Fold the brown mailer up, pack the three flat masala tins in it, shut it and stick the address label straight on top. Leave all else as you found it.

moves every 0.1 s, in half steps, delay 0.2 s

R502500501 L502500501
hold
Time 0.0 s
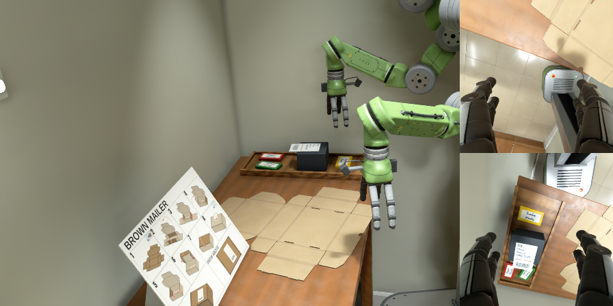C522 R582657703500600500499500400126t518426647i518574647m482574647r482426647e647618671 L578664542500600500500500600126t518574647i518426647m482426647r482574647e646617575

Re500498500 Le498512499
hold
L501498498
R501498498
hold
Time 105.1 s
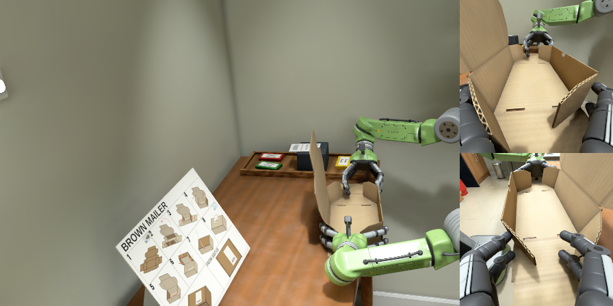C522 R589701640476556421404500529077t518453647i518546647m482546647r482454647e664652642 L569703579528521594596500471126t518591635i518409636m482410636r482590636e627672518

R500498496 Lt500498501m500502501r500498501
R499500497t501502500 Lt500497502i500507504m500504502r500496502
R499500497 Lt500496503i500509505m500505503r500495503
R500498496
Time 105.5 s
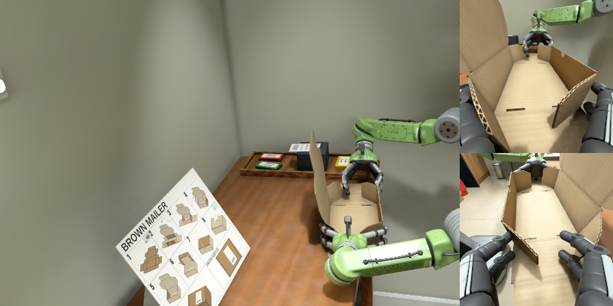C522 R589701640476556421404500529076t518454647i518546647m482546647r482454647e664652642 L569703579528521594596500471126t518589636i518410636m482413638r482587637e627672518

R500498496 Lm500503502r500497502
Rt501500500 Lt500498501i500503502m500500499r500499501
Lt500499500i500501501m500498499r500501500
Lt500500499i500500501m500496498r500502499
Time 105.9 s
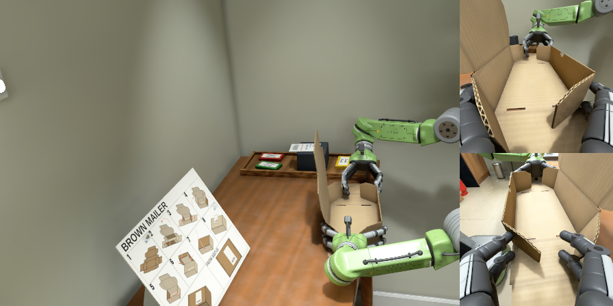C522 R589701640476556421404500529075t518455646i518546647m482546647r482454647e664652642 L569703579528521594596500471126t518588637i518414638m482417640r482585639e627672518

R506494514 Lt500501500i500501501m500499500r500501500
R514490538t500500501e497496523 Lt500500501i500502501m500502501r500499500
R514486556500500500500e489494535 Lt500501500i500501500m500502501r500500499e499502502
R508486560500496500500e478484545 Lt500501499i500500499m500500499e497496501
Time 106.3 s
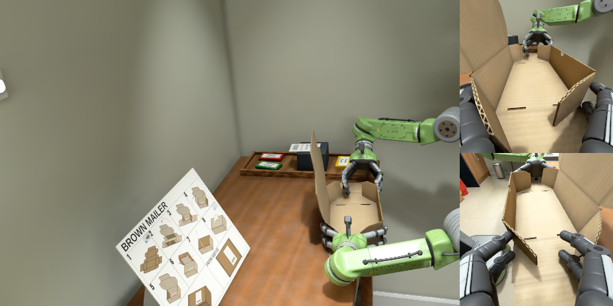C522 R590700644475556421404500529076t519454647i518546647m482546647r482454647e664651644 L569703579528521594596500471126t518589637i518412638m482415639r482586639e627672518

R491488554500490500500 Li500499499m500499499
R473492540502486501500
R465492529503484499500
R479494514t500500499
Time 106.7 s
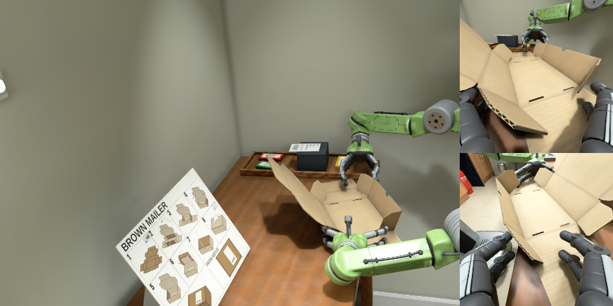C522 R588698655481555419403500523076t519454647i518546647m482546647r482454647e655645655 L570703579528521594596500471126t518590636i518412637m482416639r482586638e627672518

R494494504502498501500
hold
hold
hold
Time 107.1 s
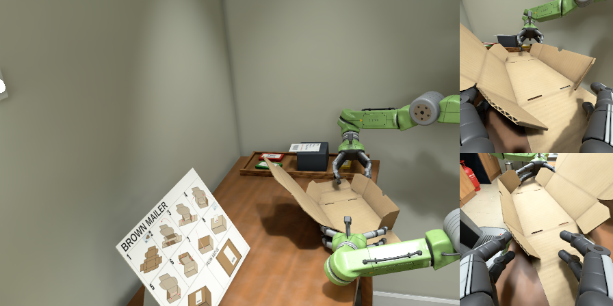C522 R585698657485556418402500518077t519454646i518546647m482546647r482454647e650641659 L569703579529521594596500471126t518590636i518412637m482416639r482586638e627672518

hold
L501498498
L502498496
Li500500499
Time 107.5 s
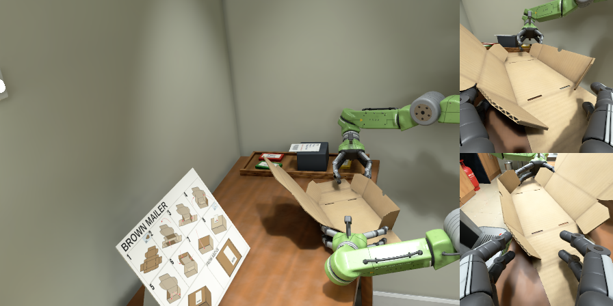C522 R585698658485556419402500518077t519454646i518546647m482546647r482454647e650641658 L569703579529521594596500471126t518590636i518412637m482416639r482586638e627672518

hold
hold
Li500499500
Rt500497500i500504500m500504500r500497500
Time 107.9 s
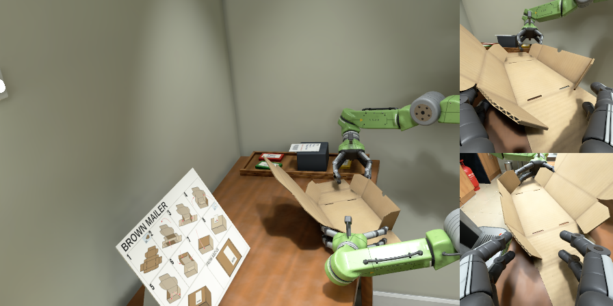C522 R585698657485556419402500518077t519454646i518546647m482546647r482454647e650641658 L569703579529521594596500471126t518590636i518412636m482416639r482586638e627672518

Rt500491500i500509500m500509500r500491500
Rt500486500i500514500m500514500r500486500
Rt500485501i500517500m500517500r500483500
Rt500481500i500518500m500518500r500482500 Li500501501
Rt500484498i500518497m500518497r500482497
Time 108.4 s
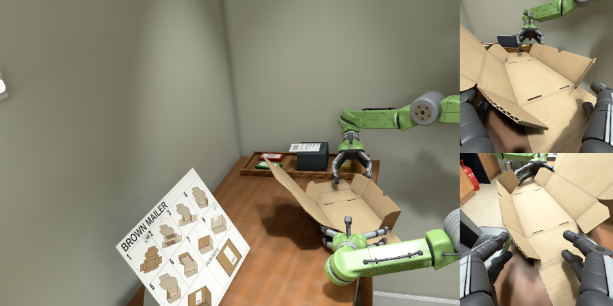C522 R585698657485556419402500518093t519445646i518554647m482554647r482446647e650641658 L569703579529521594596500471126t518590636i518411636m482416639r482586638e627672518

Rt500483494i500517494m500517494r500483494
Rt499484491i500517490m500517490r500483490
Rt499482489i500519488m500518488r500481488
Rt500484488i500520487m500520487r500480487
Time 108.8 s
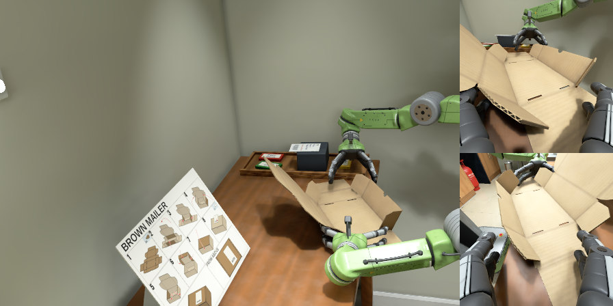C522 R585698657485556419402500518126t519421643i518579644m482579643r482421644e650641658 L569703579529521594596500471126t518590636i518411637m482416639r482586638e627672518

Rt500487489i500515490m500516490r500484490
Ri500509494m500509494r500491494
Li500501500
hold
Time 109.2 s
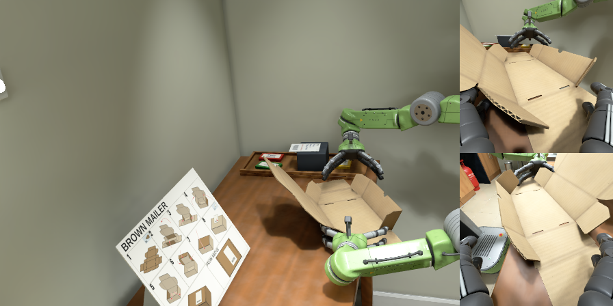C522 R585698657485556419402500518126t518401629i518599630m482601629r482399630e650641658 L569703579529521594596500471126t518590636i518412637m482416639r482586638e627672518

R504488497503496504500t500504504i500494504m500495503r500505503 Lt500504497i500495497m500494497r500505498e493484501
R499468497511486510500t500510509i500487508m500489507r500511507e495490493 Lt500510492i500485491m500485492r500514493
R496452498517478515500t500512510i500487509m500487509r500513509e493488487 Lt500510491m500485491r500514492
R497450496520474519500t500512509i500488508m500488508r500513508 Lt500507494i500489492m500489493r500510493
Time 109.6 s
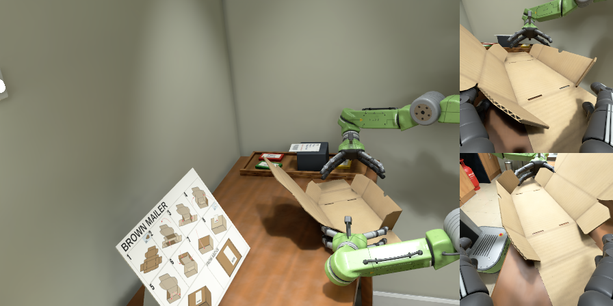C522 R585696658485557419401497516126t518402629i518599631m482598631r482401631e650640658 L569703579529521593596500471126t518592634i518410636m482412637r482589637e626670518

R496448496520474519500t500513509i500490507m500491506r500510507 Li500496497
R497456492518474518500t500512508i500487508m500489507r500511507 Li500497497m500497498
R496464489516472517500t500511506i500488507m500488507r500512507 Li500498499r500503498
R495472484517472515500t500504501i500490505m500489505r500510505 Li500499499
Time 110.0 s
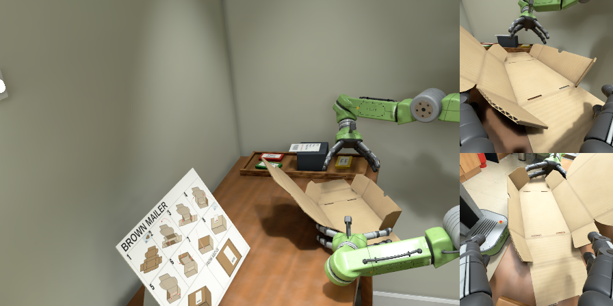C522 R584686657492567426402483496126t518418642i518584641m482585640r482415640e649636654 L569703579529521594596500471126t518601627i518399629m482399630r482599631e626670518

R495478479517472515500t500497498i500498501m500498501r500501501
R495484475517470515500t500499500i500499501m500498501r500502502
R494488472515470514500r500502501
R494490472515470514500t500503502i500498501m500499500
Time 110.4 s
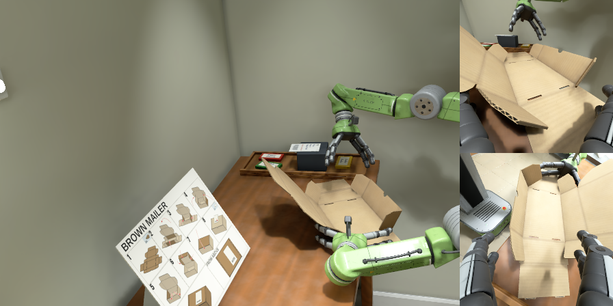C522 R583681654498575434408473472126t518422644i518575646m482575646r482423645e647633649 L569703579529521594596500471126t518601627i518398629m482398629r482602628e626670518

R496494471515470514500t500503501i500499500m500499500
R495496470515470514500t500502501e492498471
R494498468516470513500e492492471 Le496496500
R494500468516470513500e493500470
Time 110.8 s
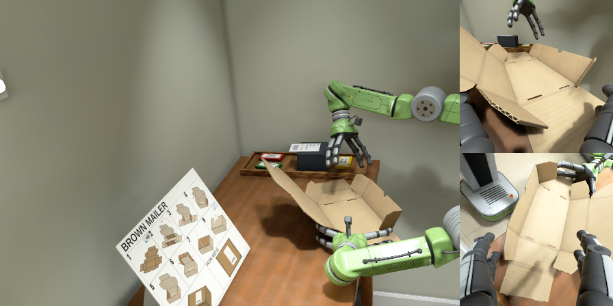C522 R581679648503583444420468448126t518425646i518574647m482574646r482426646e645633643 L569703579529521593596500471126t518601627i518399629m482398629r482602628e626670518

R496502469515470514500e496506471
R494498468515470514500e497504470
R494498468515470514500e497500470 Le496498500
R496500469516470513500e500504469
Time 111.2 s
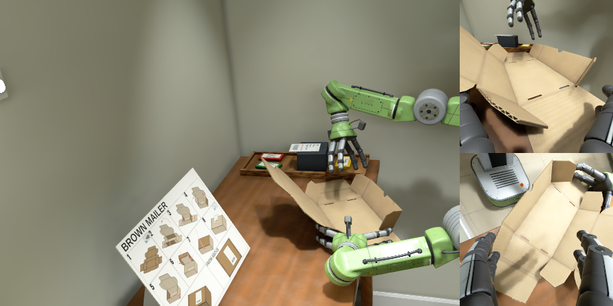C522 R579680642506589456438468428126t518426646i518574646m482574646r482426646e645633636 L569703579529521594596500471126t518601627i518399629m482398629r482602628e626670518

R496500469516470513500e502504470 Le497502501
R495504466516470513500e503508468
R496506464516470513500e505514467
R496510460516470513500e506516465
